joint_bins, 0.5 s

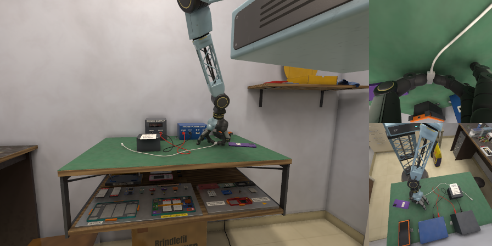R joints -19 69 -33 106 -60 -21 28, 742 -121 831, 32 -15 -93, 69 71 12, 10, tips 0 -19 158, 30 101 173, 0 15 161, -30 94 176. Torso joints 696. Camera -81 423 1076, 92 -38 -12, -38 -92 1

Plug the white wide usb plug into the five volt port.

128 127 128 129 127 128 129 16 128 122 130 128 134 125 128 138 134 128 128 128 128
